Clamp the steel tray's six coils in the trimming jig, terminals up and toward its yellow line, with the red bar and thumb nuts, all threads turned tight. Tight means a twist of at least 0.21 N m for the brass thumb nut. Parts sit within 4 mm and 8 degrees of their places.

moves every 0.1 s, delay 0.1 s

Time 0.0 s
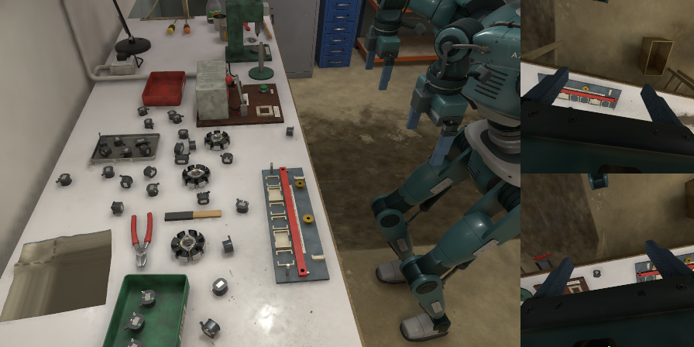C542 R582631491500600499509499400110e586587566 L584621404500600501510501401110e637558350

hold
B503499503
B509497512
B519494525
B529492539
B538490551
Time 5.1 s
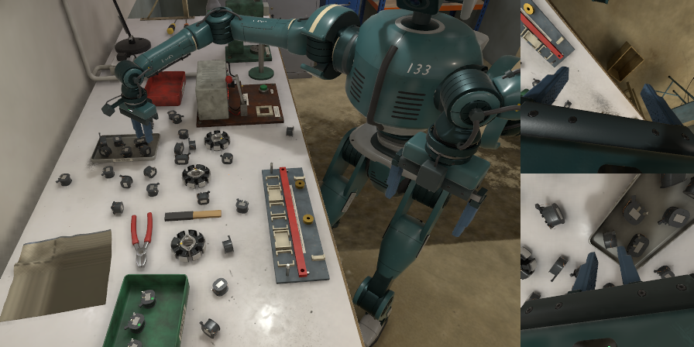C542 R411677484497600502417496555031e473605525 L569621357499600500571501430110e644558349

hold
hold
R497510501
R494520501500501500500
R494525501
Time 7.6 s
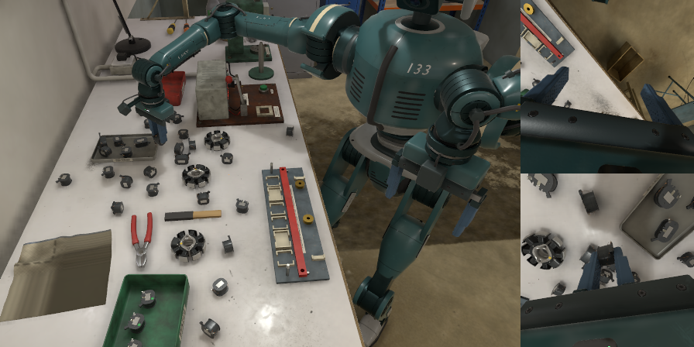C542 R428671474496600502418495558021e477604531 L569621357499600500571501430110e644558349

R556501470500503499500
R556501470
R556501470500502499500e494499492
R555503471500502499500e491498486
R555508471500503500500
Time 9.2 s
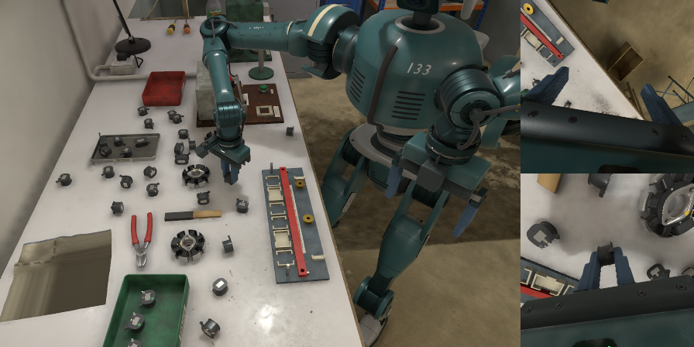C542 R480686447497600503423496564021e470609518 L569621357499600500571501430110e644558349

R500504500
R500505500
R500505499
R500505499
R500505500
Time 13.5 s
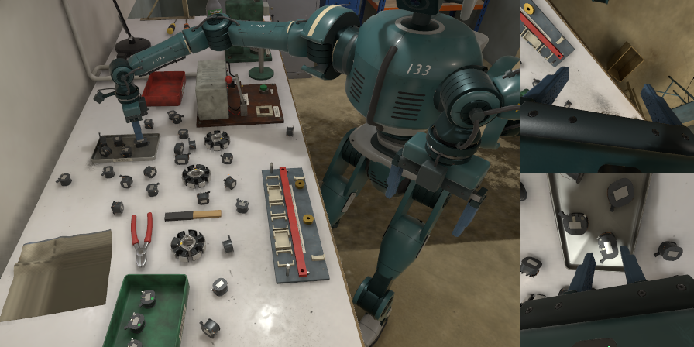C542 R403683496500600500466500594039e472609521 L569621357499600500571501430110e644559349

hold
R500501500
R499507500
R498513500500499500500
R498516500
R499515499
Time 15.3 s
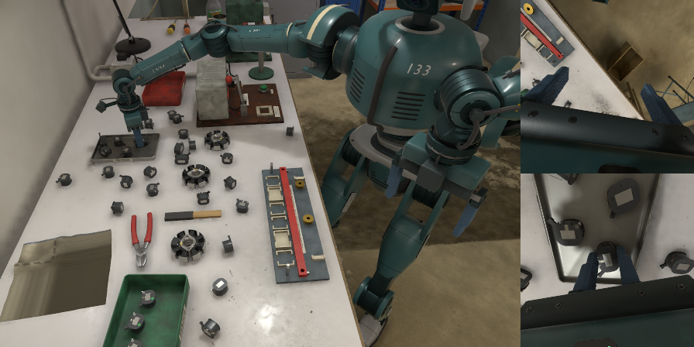C542 R402691496500600500466500594029e471612517 L569621357499600500571501430110e644559349

R504469498500499500500
R517464491500494500500
R533469482500489499500
R545476475500485499500
R551481471500483500500
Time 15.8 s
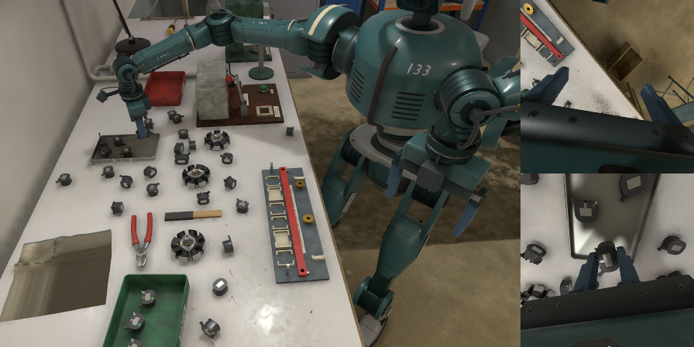C542 R409678492499600500458500591029e474606527 L569621357499600500571501430110e644559349

R554487470500482500500
R556492469500482499500
R556496468500481499500
R557499468500481499500
R557500469500481499500
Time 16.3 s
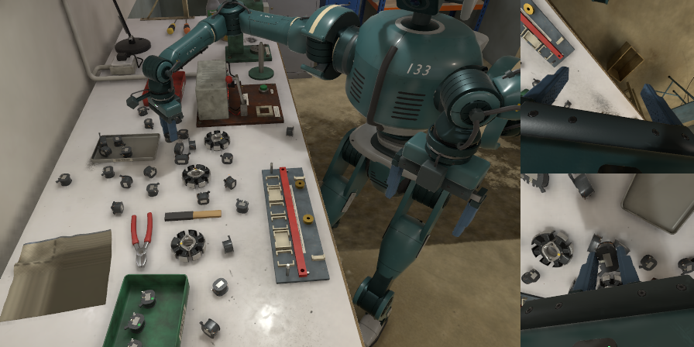C542 R436671477499600500432499573029e481604537 L569621357499600500571501430110e644559349

R556500469500481499500
R556501468500481499500
R556501468500481499500e488499486
R556500468500481499500e486499479
R556500468500481499500e483500473
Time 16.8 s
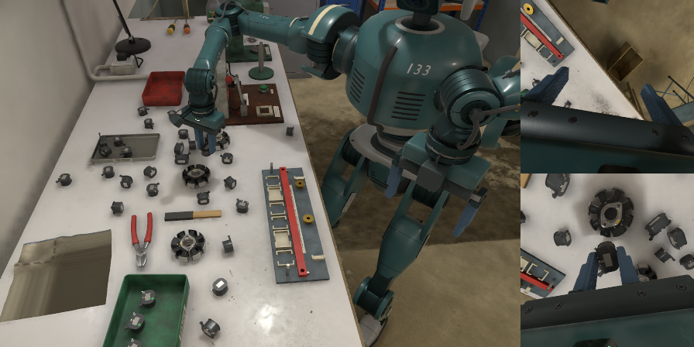C542 R465672461499600500411499546029e479605534 L569621357499600500571501430110e644558349

R556502469500481499500
R554503469500481499500
R555505469500481499500
R554508470500482500500
R549511472499483500500e488509443
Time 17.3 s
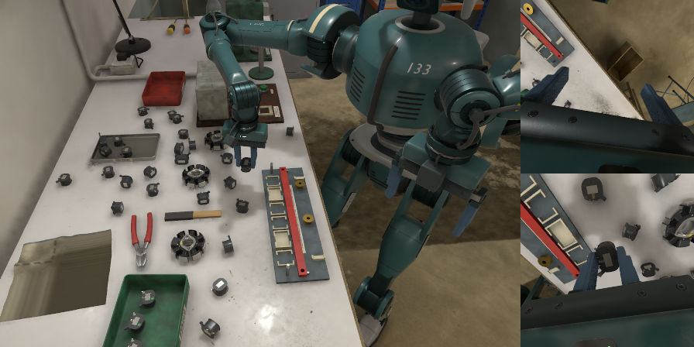C542 R494673444500600500401500513029e469607515 L569621357499600500571500430110e644558349

R541514477500486499500
R525518485500491499500
R512521494
R503515499499499500500
hold
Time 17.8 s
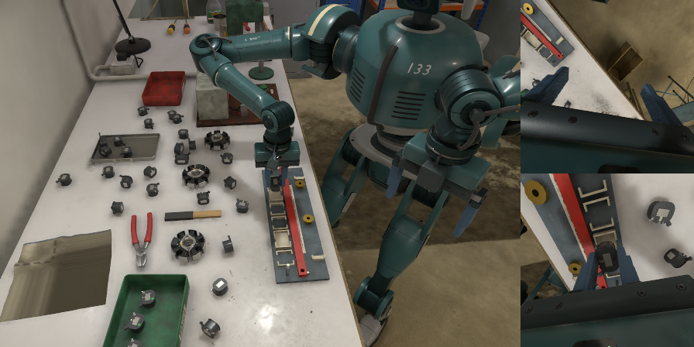C542 R512681435500600501400500492029e466613493 L569621357499600500571501430110e644558349

hold
hold
R499500500
R499502499
R499504499
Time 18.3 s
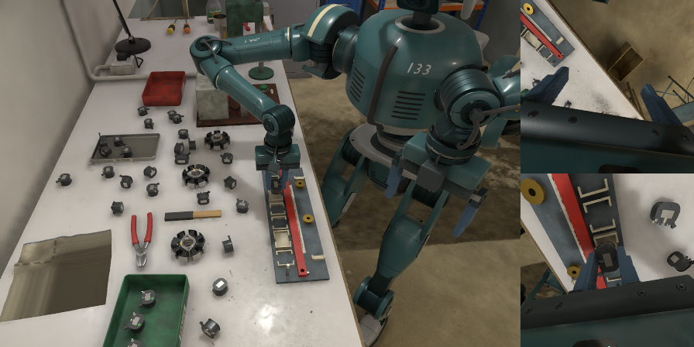C542 R512682435500600500400500492029e466614493 L569621357499600500571501430110e644558349

R500505500
R499505500
R499505500
R499505500
R500505500
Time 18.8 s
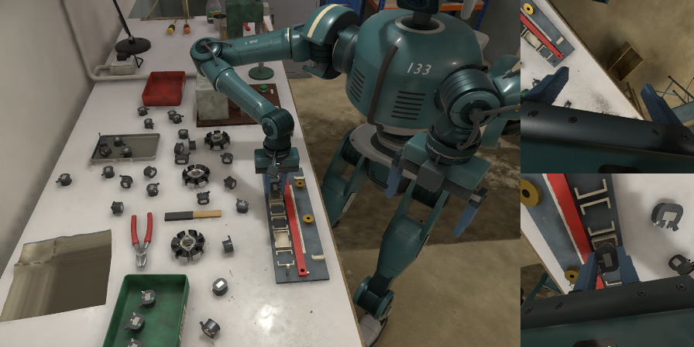C542 R512685434500600500400500492029e466615493 L569621357499600500571501430110e644558349

R500505500
R500505500
R500505500
R500505500
R500503500
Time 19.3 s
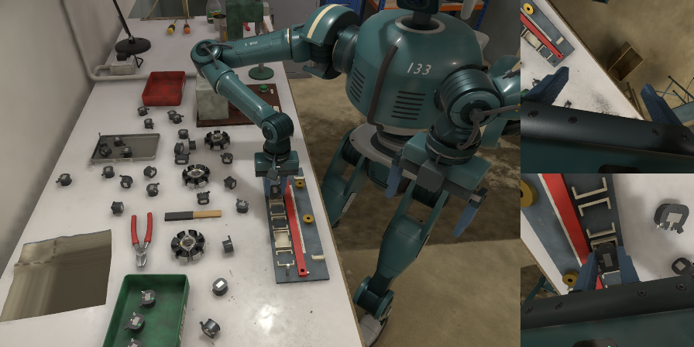C542 R512688434500600500400500492029e467617493 L569621357499600500571501430110e644558349

hold
R500500500
hold
hold
R500500500500500500510
R500500500500500500506
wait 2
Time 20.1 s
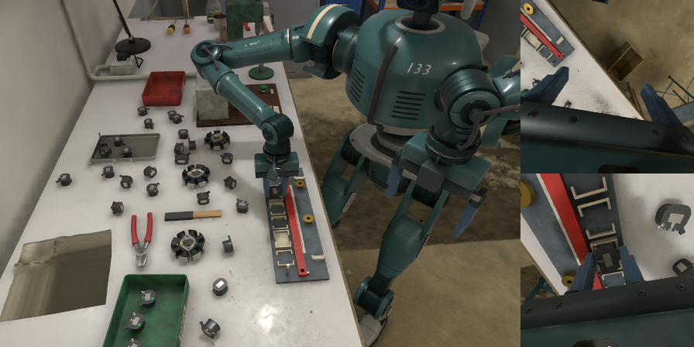C542 R512689434500600500400500492035e467617493 L569621357499600500571501430110e644558349

hold
hold
R500484500
R497470502500500500496
R480469508501496502500
R461478515503491504500
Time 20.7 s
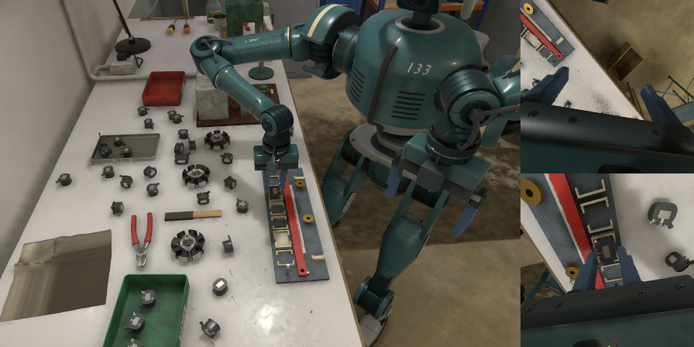C542 R511681435500600500400500491031e466614494 L569621357499600500571501430110e644558349

R447486519504488505500e503481540
R442491521504487506500e506483540
R440494522504487506500
R439496522504487506500
R439498523505487506500
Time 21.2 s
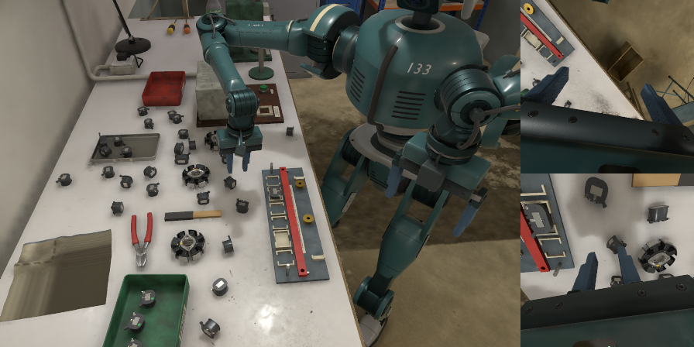C542 R479675446488599505406491468031e470605516 L569621357499600500571501430110e644558349

R438499522505486506500
R439499522505486506500
R439500522505487506500
R439500522506487505500
R439500522507487505500
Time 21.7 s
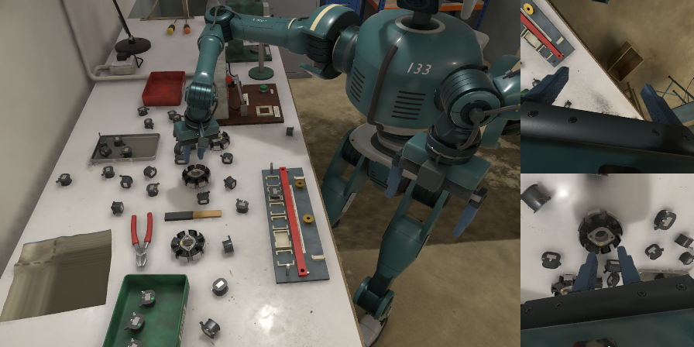C542 R450674457478597509416486448031e473604524 L569621357499600500571501430110e644558349

R439499522507487506500
R439499522506487506500e499497499
R439500522507487505500e497497495
R438501522507487505500e495499490
R440504521507487505500
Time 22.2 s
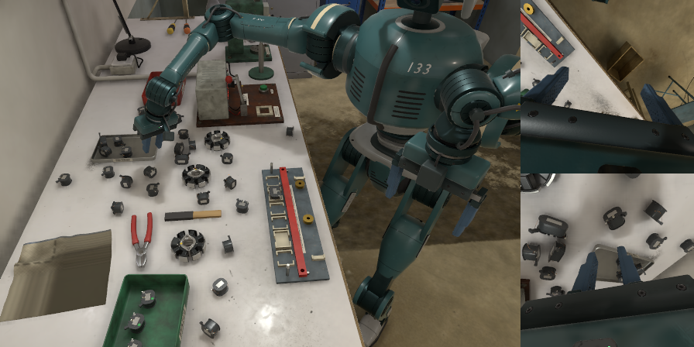C542 R418674469467593515432487428031e473604525 L569622357499600500571501430110e644558349

R440506521508487505500
R441510520508488505500
R444512519507489504500
R454511515506491504500
R467508510505493503500
